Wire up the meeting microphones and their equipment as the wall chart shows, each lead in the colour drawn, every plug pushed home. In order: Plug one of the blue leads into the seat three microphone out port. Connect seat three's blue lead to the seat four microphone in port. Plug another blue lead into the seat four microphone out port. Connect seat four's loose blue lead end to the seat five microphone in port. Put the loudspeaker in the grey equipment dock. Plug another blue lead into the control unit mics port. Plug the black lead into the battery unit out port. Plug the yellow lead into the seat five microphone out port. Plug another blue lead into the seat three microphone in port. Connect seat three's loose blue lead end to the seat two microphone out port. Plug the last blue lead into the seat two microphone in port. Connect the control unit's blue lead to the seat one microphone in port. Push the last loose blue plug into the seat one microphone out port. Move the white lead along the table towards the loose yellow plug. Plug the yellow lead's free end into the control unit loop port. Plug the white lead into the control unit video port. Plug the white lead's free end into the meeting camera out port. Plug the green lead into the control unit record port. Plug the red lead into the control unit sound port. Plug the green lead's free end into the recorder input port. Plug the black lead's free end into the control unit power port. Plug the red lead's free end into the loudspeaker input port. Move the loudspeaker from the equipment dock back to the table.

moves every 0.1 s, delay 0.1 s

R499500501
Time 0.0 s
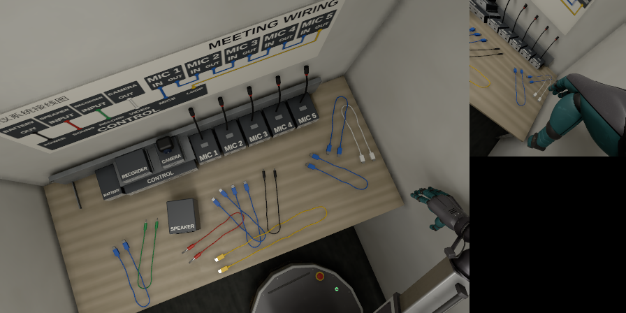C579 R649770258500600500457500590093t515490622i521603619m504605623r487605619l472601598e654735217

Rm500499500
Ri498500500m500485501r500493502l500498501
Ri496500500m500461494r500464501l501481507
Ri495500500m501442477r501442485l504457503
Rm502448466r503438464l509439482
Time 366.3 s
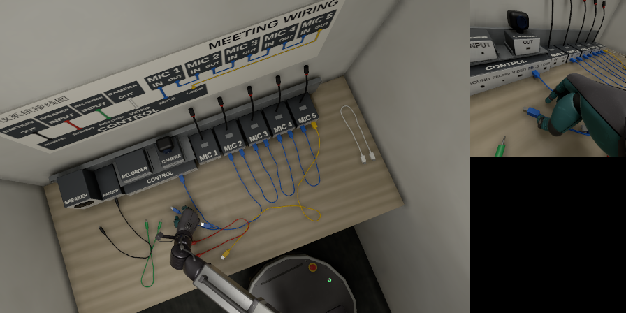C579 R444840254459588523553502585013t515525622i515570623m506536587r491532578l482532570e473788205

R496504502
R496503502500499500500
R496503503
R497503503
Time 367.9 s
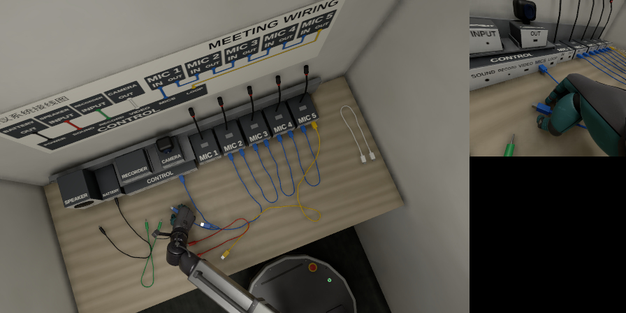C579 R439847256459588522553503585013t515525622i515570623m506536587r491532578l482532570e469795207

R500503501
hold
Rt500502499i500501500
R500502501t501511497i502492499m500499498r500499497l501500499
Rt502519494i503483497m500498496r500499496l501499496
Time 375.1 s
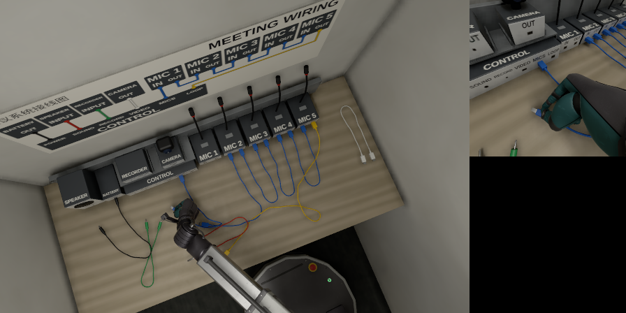C579 R441843259442581495548540578000t516542618i517552620m506535583r491530574l483531565e478786223

R501505502493500505500t499489504m500501503r500501503l499502504
hold
Rm500501502r500500501l500501502
Ri499501500
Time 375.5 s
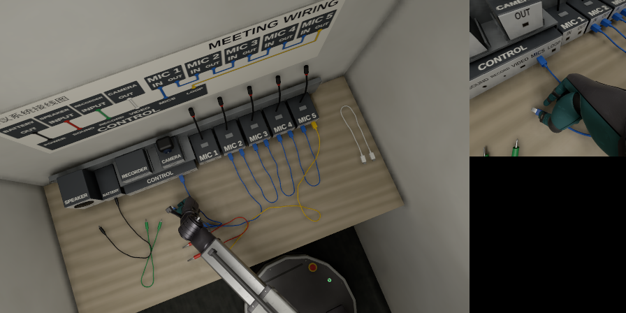C579 R441844259438578490546546575003t515532622i516563622m506536587r491531578l482533569e480786226

hold
Rt500501500l500500501
R500501501499500500500t500501500
Ri500499500l500500501
R501501500
hold
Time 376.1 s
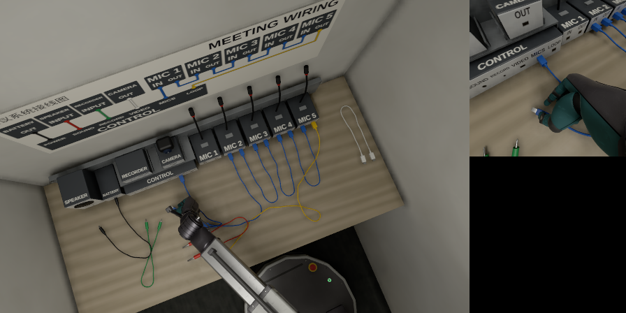C579 R441845259438578489546547575002t515532622i516563622m506536587r491531578l482532570e480787226

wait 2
R500500501
R500501501
hold
R501500501
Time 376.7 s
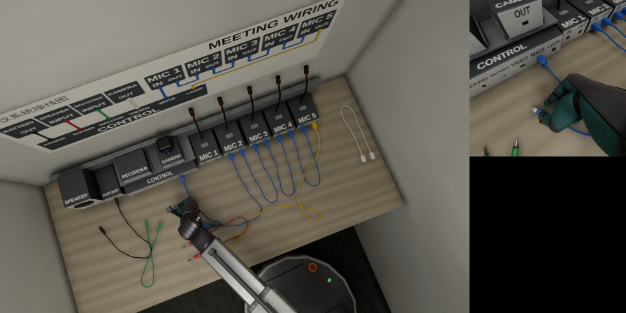C579 R441845259438578489546547575002t515533622i516562622m506536587r491531578l482532570e480787226

hold
hold
hold
R500501501
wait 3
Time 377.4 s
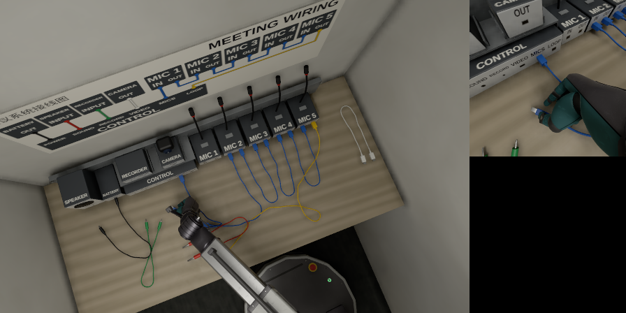C579 R441845259438578489546547575002t515533622i516562622m506536587r491531578l482532570e480787226

R500500499
R499500498
R498500497501500499500
R498500497502500499500
R498500497503500498500t500501500
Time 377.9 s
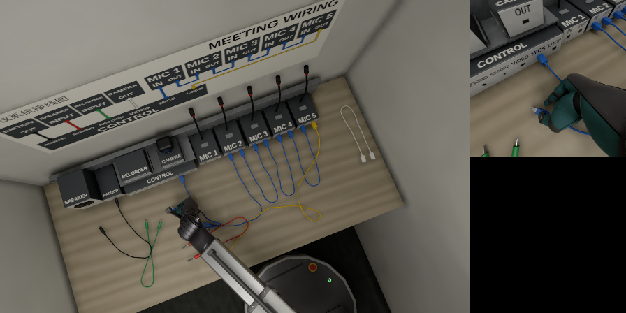C579 R440845258439579490547546576002t515533622i516562622m506536587r491531578l482532570e479787224

R499500497504500498500
R498501497504500497500
R498501497505500497500
R498501497506500496500t499501499
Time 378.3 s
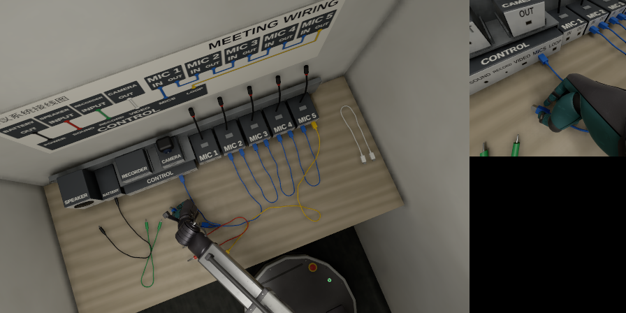C579 R439846256442581494548540578002t516533622i516562622m506536587r491531578l482532570e476788221

R498501497507500496500
R499501499504500497500t498501499
hold
R501500501t498501500
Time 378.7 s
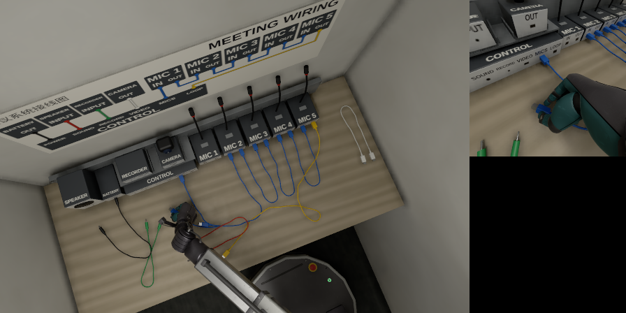C579 R439846255445584500550532581002t516532622i516562622m506536587r491531578l482532570e474789217

hold
Rt498502500
hold
R500500501501500500500
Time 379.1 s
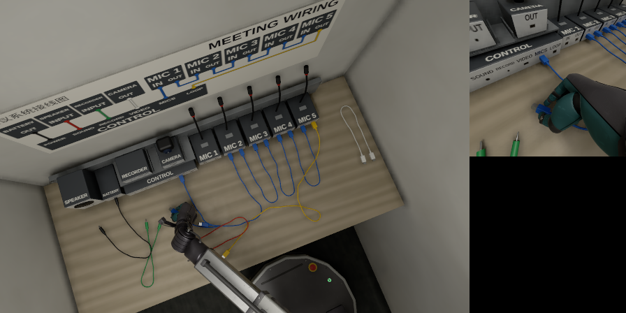C579 R439846255445584500550532581002t515532622i516562622m506536587r491531578l482532570e474788217

R500501500504500498500
R499501499506500496500t499502500
R499501498507500495500
R499502498506500496500t499503499
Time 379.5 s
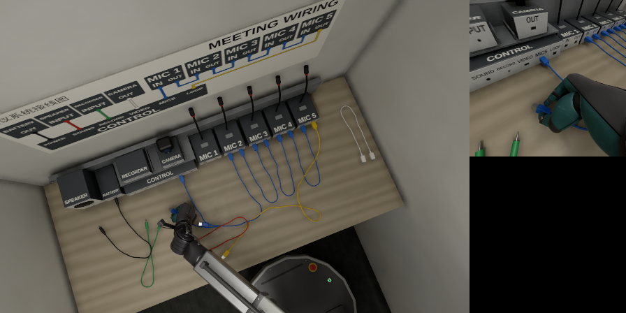C579 R438846255448585505551526582002t515532622i516562622m506536587r491531578l482532570e472790214

R499503498506500497500
R499502499505500497500
R499501499503500498500t500503499
hold
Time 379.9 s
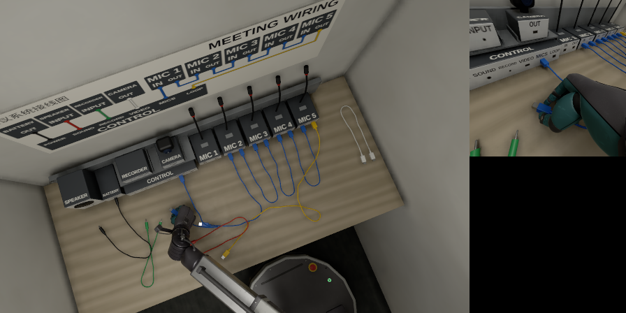C579 R438847254452587511552517584002t514533622i516563622m506536587r491531578l482532570e471791211

hold
hold
Rt501502500
hold
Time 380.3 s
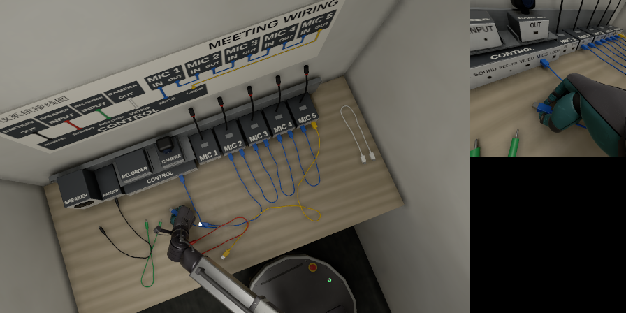C579 R438847254453587512552516584001t514533622i516563622m506536587r491531578l482532570e470792211

hold
Rt501508497i501492498m500500499
Rt502519492i503481494m500498496r500499496l501499497
Rt504529486i505470489l502499496
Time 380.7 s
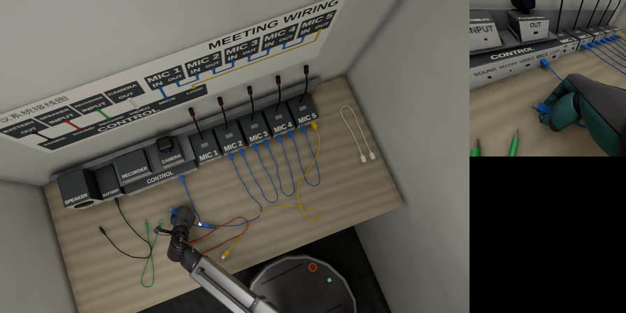C579 R438847254453587512552516584000t515534622i516562622m506536586r491531578l482532570e470792211

Rt505529485i506469487m500498496r500499496
Rt505529486m500498496r500499496l502500496
Rt505529485m500498496r500499496l501499496
Ri505471488m500499496r500499496
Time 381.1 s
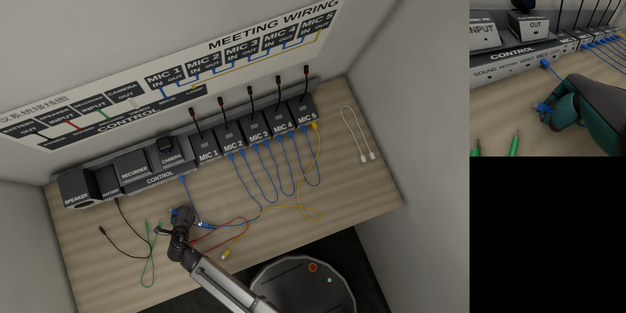C579 R438847254453587512552516584000t514535622i516560622m506534582r492530574l483531565e470792211

Rm500499496r500499496l501499496
Rm501499496r500499496l501500496
Rm501499496r500499496
Rm500499496r500499496l500500498
